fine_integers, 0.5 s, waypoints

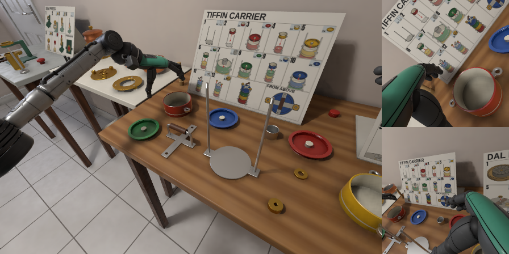R 467 -135 245, 15 78 -61, 98 -20 -2, 96, tips 15 -12 123, 21 106 124, 4 106 125, -13 107 122, -28 104 102. L 696 325 77, 18 -6 -98, -77 62 -17, 96, tips 15 20 119, 21 -114 120, 4 -114 121, -13 -115 117, -28 -112 97. Base. Head 20 28. Camera 192 31 382, 69 30 -66, 33 -94 -8
46653,-13525,24450,-18627,-15144,-9002,9600,1494,-1202,12307,2112,10563,12425,394,10632,12533,-1255,10667,12163,-2813,10436,10223,69603,32541,7682,-13054,27023,-1926,9600,1506,2040,11864,2100,-11391,11959,392,-11442,12058,-1260,-11460,11683,-2827,-11169,9652,0,0,0,3465,4886

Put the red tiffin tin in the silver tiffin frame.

46655,-13536,24438,-18625,-15143,-9001,9600,1492,-1200,12307,2112,10562,12425,393,10631,12533,-1256,10666,12164,-2814,10435,10224,66073,28664,9790,-13572,26690,-1854,9600,1497,2048,11861,2097,-11407,11952,392,-11445,12053,-1262,-11445,11689,-2823,-11195,9617,-3,27,2,3463,4886
